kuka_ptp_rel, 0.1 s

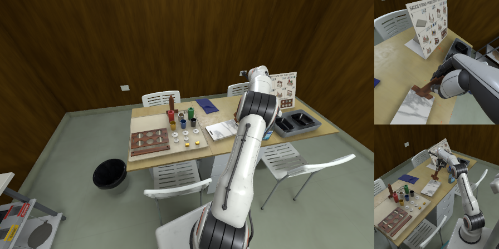R joints 47 47 58 -32 62 40, 588 -588 181, 18 21 -96, -6 -97 -22, 2, tips 22 55 177, 34 79 178, 10 78 178, -14 60 80, -31 60 73. Torso joints 473. Base. Head -24 43. Camera 17 120 794, 66 -29 -69, -40 -91 0

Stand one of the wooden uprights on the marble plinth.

PTP_REL {A1 -0.04, A2 -0.27, A3 0.57, A4 -0.16, A5 -0.50, A6 0.65}
GRIP(0.0)
